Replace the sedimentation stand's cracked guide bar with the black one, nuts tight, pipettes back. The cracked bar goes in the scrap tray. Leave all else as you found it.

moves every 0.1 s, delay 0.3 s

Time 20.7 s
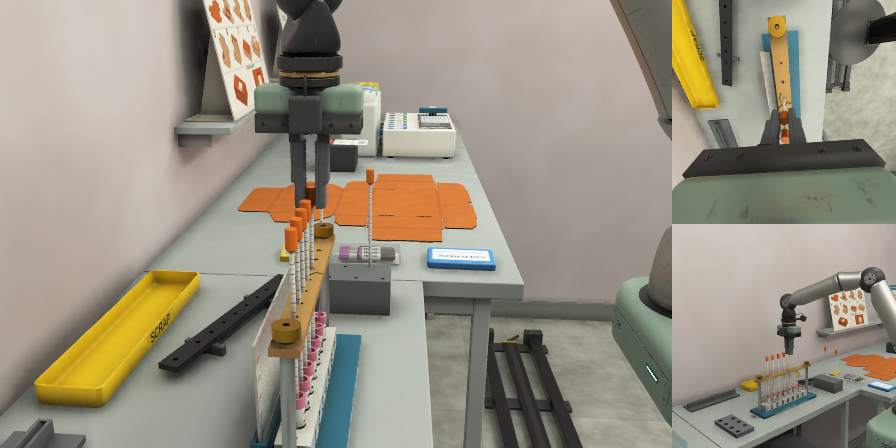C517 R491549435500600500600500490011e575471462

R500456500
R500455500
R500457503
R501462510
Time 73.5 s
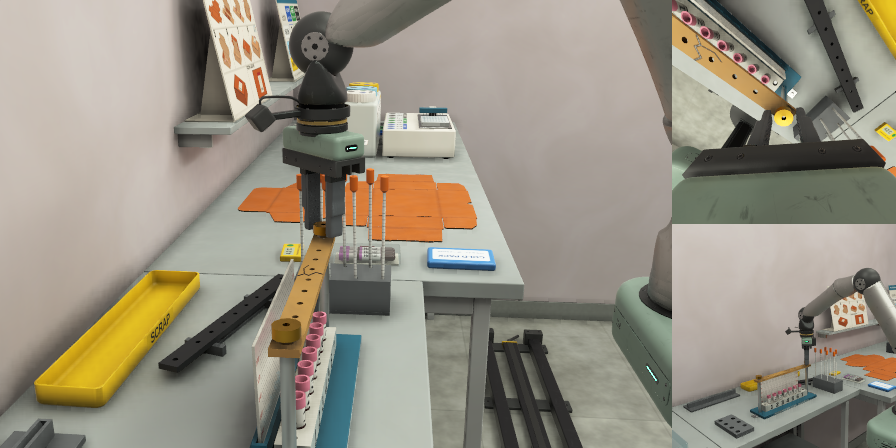C517 R494569464500600500438501579035e575472451

hold
hold
R500500500500496500500
R500500500500477500500
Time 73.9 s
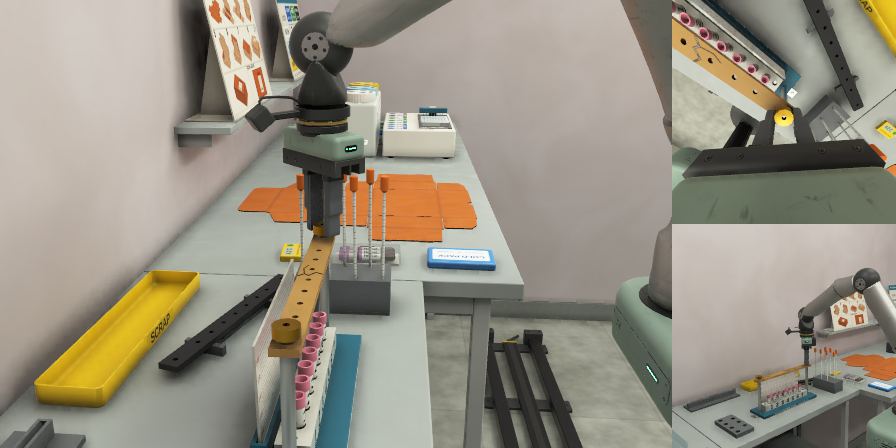C517 R494569464500600500438500579026e575472451

R500500500500458500500
R500500500500449500500
R500500500500447500500
R500500500500447500500
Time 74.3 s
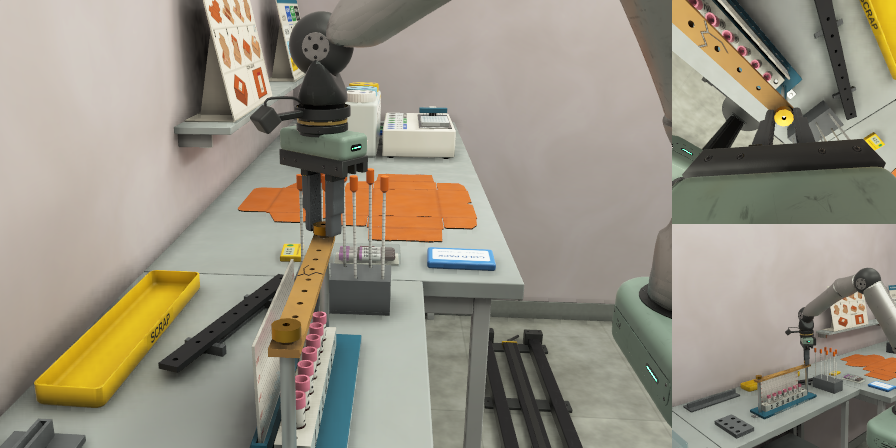C517 R494569464500600500416500554026e575471453

R500500500500447500500
R500500500500448500500
R500500500500448500500
R500500500500447500500
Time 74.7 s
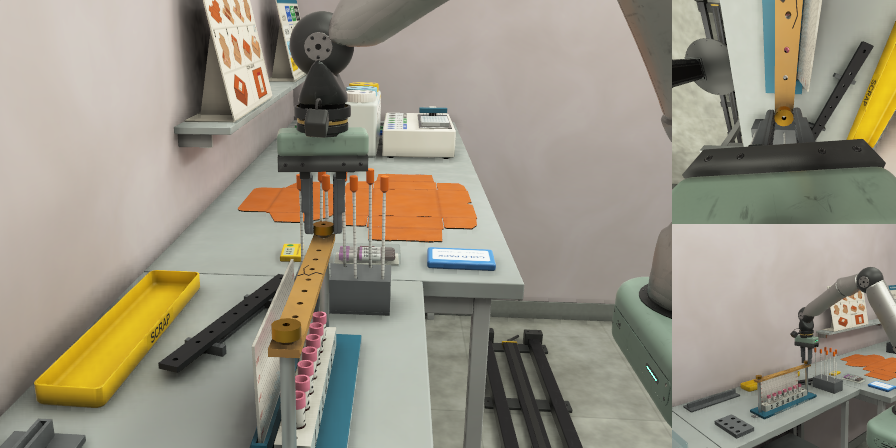C517 R494568464500600500403500477026e575471458

R500500500500447500500
R500500500500447499500
R500500500500447499500
R500500500500447500500
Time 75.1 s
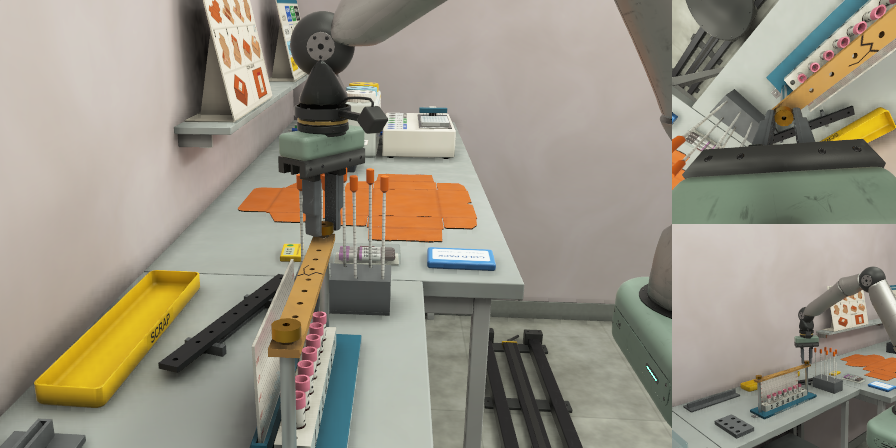C517 R494568464500600500449500414026e575470462

R500500500500448500500
R500500500500447500500
R500500500500447500500
R500500500500448500500
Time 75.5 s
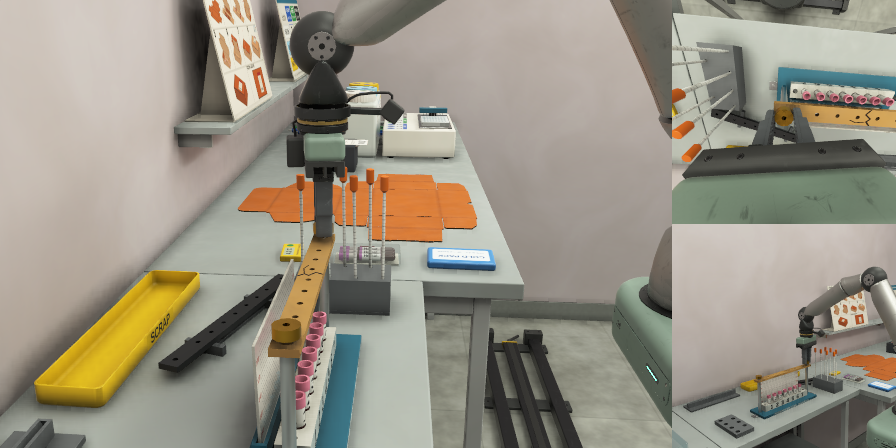C517 R494568464500600500527500404026e575470466

R500500500500447500500
R500500500500447500500
R500500500500447500500
R500500500500448500500
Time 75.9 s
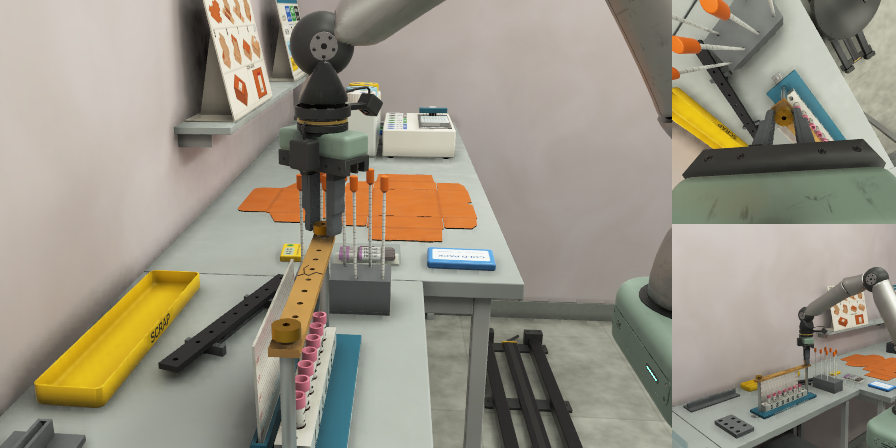C517 R494568464500600500588500453026e575471471

R500500500500447500500
R500500500500447500500
R500500500500447500500
R500500500500447500500
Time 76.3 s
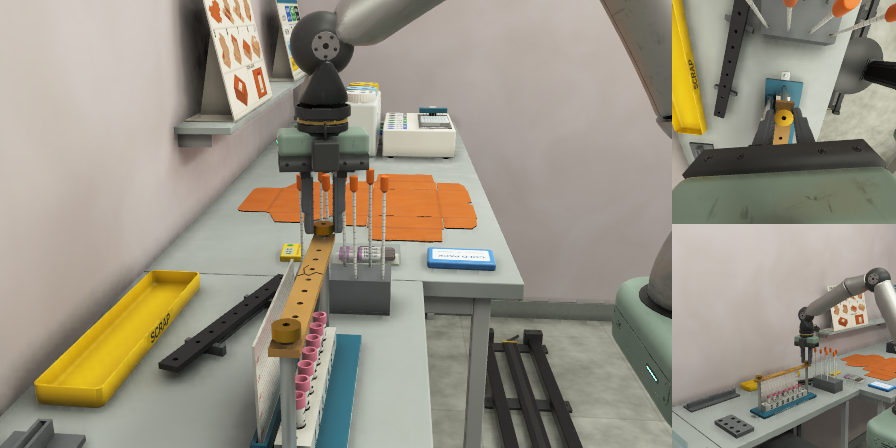C517 R494568464500600500595500531026e575471475

R500500500500451500500
R500500500500470500500
R500500500500490500500
hold
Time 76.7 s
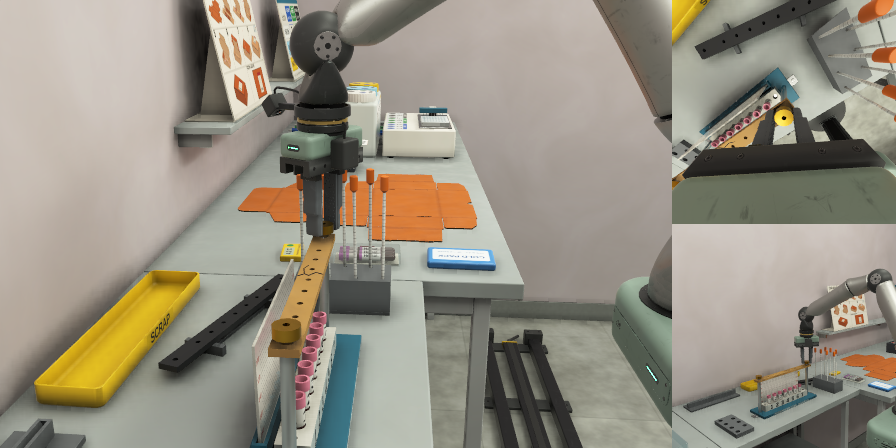C517 R494568464500600500546500589026e575472480

R500500500500500500500
R500500500500500500510
hold
hold
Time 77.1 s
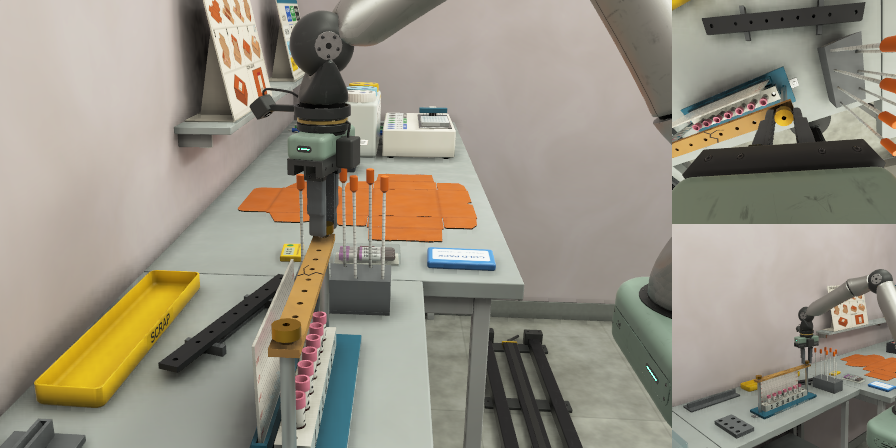C517 R494568464500600500537500593026e575473481

hold
R500500500500504500500
R500500500500522500500
R500500500500542500500
R500500500500551500500
